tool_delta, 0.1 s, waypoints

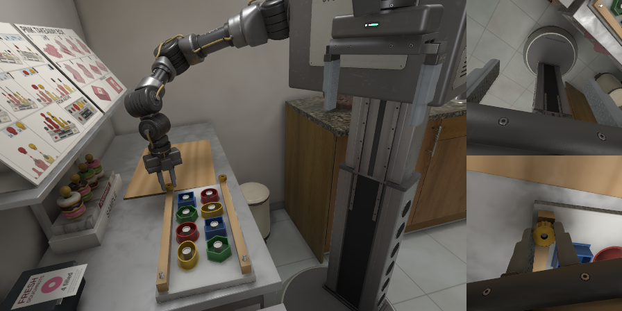R -256 440 714, 0 100 0, 86 0 52, 25. L 184 110 350, 0 100 0, -61 0 79, 110. Base. Camera 506, -4 44 90, 100 8 0

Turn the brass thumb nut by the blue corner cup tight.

R500500500500500560475 L500500500 B500500500
